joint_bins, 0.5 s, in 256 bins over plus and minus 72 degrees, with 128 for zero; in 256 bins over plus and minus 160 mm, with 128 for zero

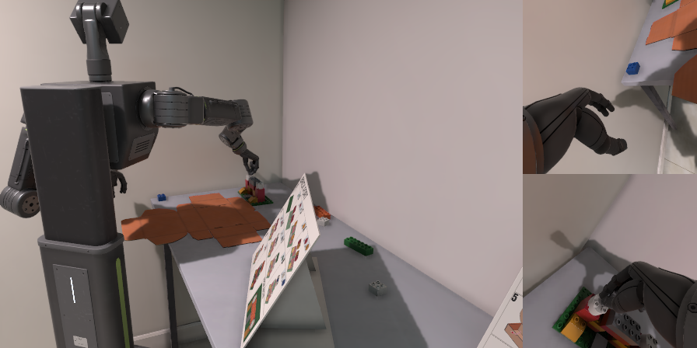R joints 82 23 -112 57 57 -68 103, 667 -252 98, 1 0 -100, 61 -79 1, 0, tips 12 35 104, 19 40 104, 4 41 104, -8 35 51, -18 34 46. L joints -24 13 -6 139 1 -77 14, 340 200 68, 0 0 -100, -100 0 0, 49, tips 13 -8 104, 20 -70 106, 5 -70 105, -8 -34 55, -18 -33 50. Torso joints 761. Base. Camera -956 -766 570, 93 27 -27, 27 -96 0

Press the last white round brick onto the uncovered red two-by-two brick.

135 132 126 137 131 124 130 66 127 110 130 129 143 129 128 143 129 128 128 129 128 127 130 127 128 128 129 128 128 128 155 128 128 128 128 128 128 128 128 128 128 128 128 128 128 128 128 128 128 128
